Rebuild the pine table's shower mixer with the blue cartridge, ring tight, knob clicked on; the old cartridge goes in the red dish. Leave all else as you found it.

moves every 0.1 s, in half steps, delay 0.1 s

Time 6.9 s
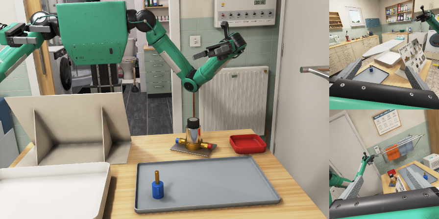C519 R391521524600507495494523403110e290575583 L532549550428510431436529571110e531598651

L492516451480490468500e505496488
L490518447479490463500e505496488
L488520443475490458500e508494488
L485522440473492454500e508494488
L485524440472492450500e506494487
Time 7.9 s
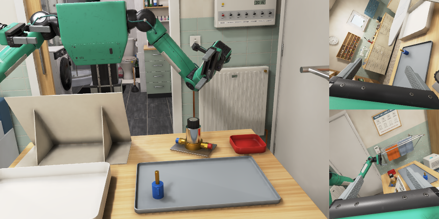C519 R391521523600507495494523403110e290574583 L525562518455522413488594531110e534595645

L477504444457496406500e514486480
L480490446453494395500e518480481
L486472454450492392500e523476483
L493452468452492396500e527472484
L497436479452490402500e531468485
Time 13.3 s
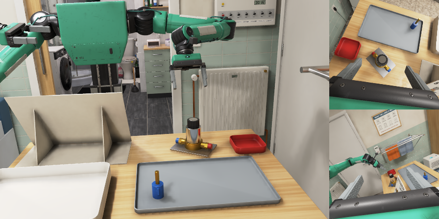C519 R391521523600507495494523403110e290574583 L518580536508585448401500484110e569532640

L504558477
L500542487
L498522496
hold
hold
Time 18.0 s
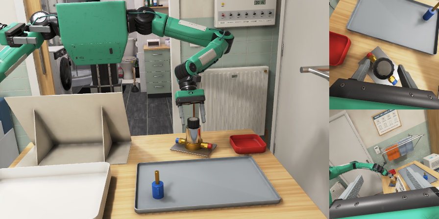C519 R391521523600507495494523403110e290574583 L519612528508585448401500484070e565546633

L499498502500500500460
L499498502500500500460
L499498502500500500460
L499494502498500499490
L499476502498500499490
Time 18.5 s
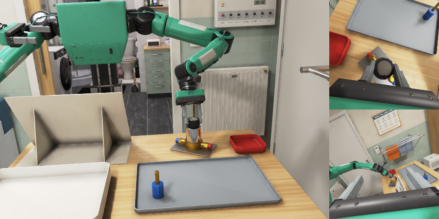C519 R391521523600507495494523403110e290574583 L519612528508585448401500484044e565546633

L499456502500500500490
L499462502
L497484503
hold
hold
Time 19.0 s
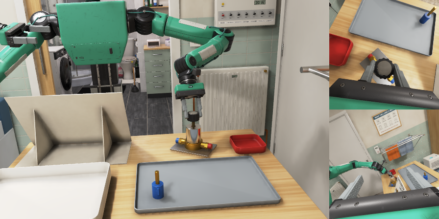C519 R391521523600507495494523403110e290574583 L519606528509585448401500484044e565544634

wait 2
L478492495500504500500
L454492487500508500500
L428512476500512500500
L411538469500514500500
L408556466500516500500e458560438
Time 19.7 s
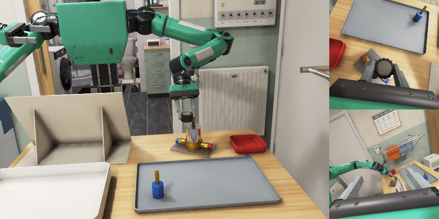C519 R391521524600507495494523403110e290574583 L510606525506585448401500489044e563548628

L412566470498518499500e456556444
L426576476497518500500e458554459
L440584484499516502500e459550468
L462574492500512500500
L483556496500508500500
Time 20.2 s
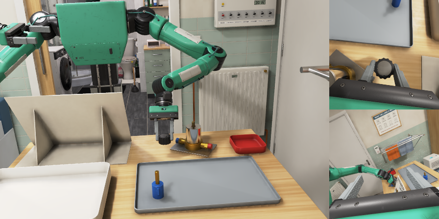C519 R391521523600507495494523403110e290574583 L489626517497585447400500505044e551563615

L494536500
L499520502500502500500
L500512503
L500512503
hold
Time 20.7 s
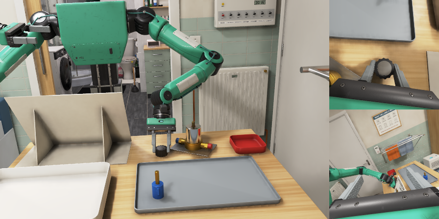C519 R391521523600507495494523403110e290574583 L486636516495585448400500509044e548568614

hold
hold
L500504503500500500540
hold
hold
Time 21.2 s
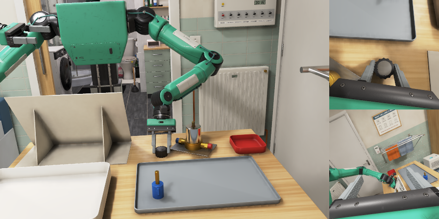C519 R391521524600507495494523403110e290574583 L486636516495585447400500509045e548568614

L499498502
hold
hold
L499488502
L499472502
L507448504500498500500
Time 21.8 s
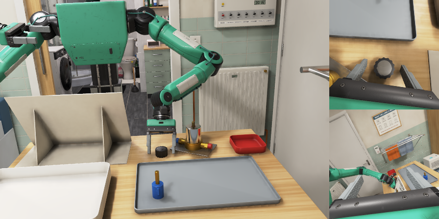C519 R391521523600507495494523403110e290574583 L486637516495585447400500509084e548568614

L519424508500492500500
L534412513500488500500e529458509
L545412518500486500500e534450516
L556418521500486500500
L562424523500488500500
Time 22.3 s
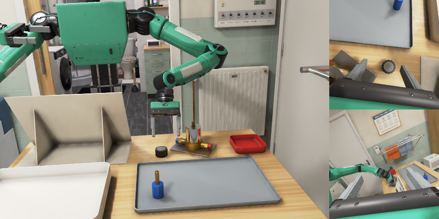C519 R391521523600507495494523403110e290575583 L493617518499585447400500501084e555559617

L566432524502488501500
L573438528503486500500
L573456528501488498500
L566484524500490500500
L548510517500490500500
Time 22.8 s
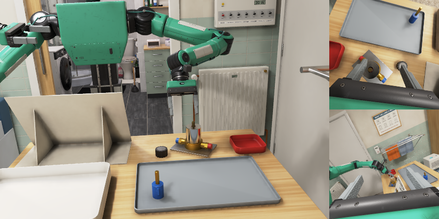C519 R391521523600507495494523403110e290575583 L512600525506585448401500489084e564545629

L526526509500492500500
L510526503
hold
L497500503
hold
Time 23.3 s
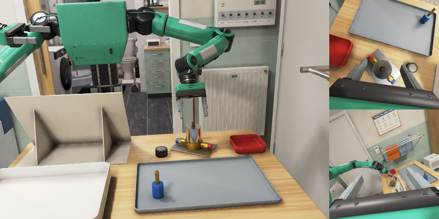C519 R391521523600507495494523403110e290575583 L520605527508585449401500484084e565544633

hold
L499528502
L499560502
L499576502
L500574503e488528490
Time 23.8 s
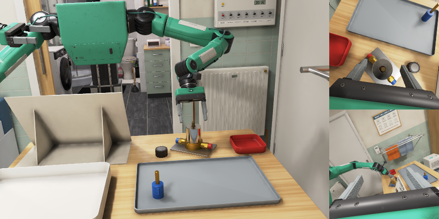C519 R391521524600507495494523403110e290575583 L519612527508585449401500484084e565547633

L500562503e491522489
L500542503
L497520503
hold
hold
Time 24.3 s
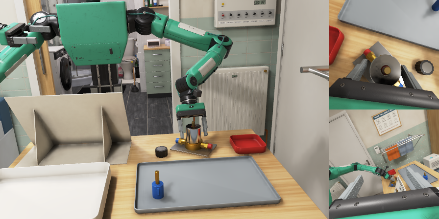C519 R391521523600507495494523403110e290575582 L519626527508585449401500484084e563552631

L499498502500500500460
L499498502500500500460
L499498502500500500460
L500498503500500500460
L500492503500500500490
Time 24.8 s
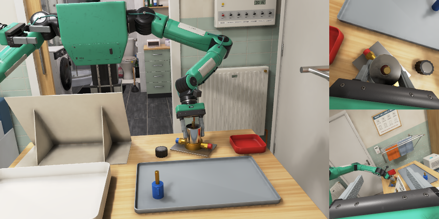C519 R391521523600507495494523403110e290575582 L519626527508585449401500484059e563552631

L499470502500498500490
L499446502498500499490
L497430503
L499424502500500500500
L499430502
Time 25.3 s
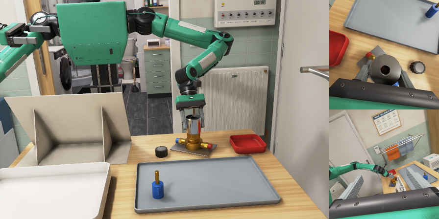C519 R391521523600507495494523403110e290575582 L519614527509585448401500484059e564548633

L499438502
L499460502
hold
hold
hold
hold
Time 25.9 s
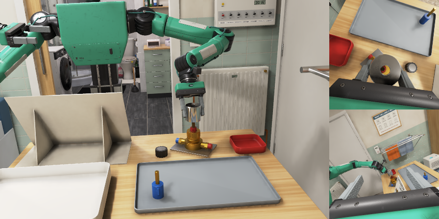C519 R391521523600507495494523403110e290575582 L519604527508585449401500484059e565544633

hold
L504488508500498500500
L513480516500494500500
L532494530500492500500
L546518544500490500500
L552540550500488500500
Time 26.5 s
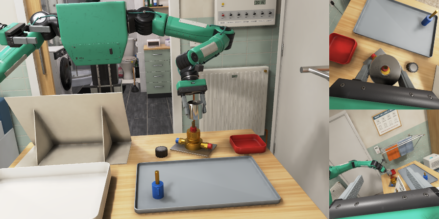C519 R391521523600507495494523403110e290575582 L523603530510586449402500480059e567541637

L554554551498486499500
L552560547498486499500
L551564548500486500500
L548566543500486500500
L543568539500486500500
